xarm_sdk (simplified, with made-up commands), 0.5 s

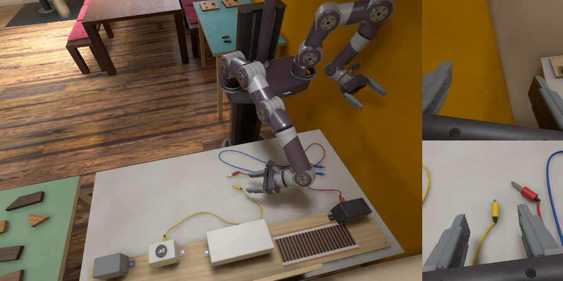R 525 -226 80, -35 -72 -60, -90 43 1, 60. L 343 355 260, 97 22 -7, 18 -90 -40, 94. Base. Camera 882 -432 897, -60 9 -79, 20 98 -5
right.set_servo_cartesian([525.1, -225.6, 80.5, 179.3, -53.0, -114.9])
right.set_gripper_position(546)
left.set_servo_cartesian([343.5, 354.7, 259.7, -100.0, -65.8, -68.0])
left.set_gripper_position(850)
base.move(0.0, 0.0, 0.0)

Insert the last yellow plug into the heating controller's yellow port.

right.set_servo_cartesian([521.3, -234.7, 74.4, 179.3, -53.1, -118.6])
left.set_servo_cartesian([343.5, 354.8, 259.6, -100.0, -65.8, -68.0])
base.move(0.1, 0.0, 0.0)
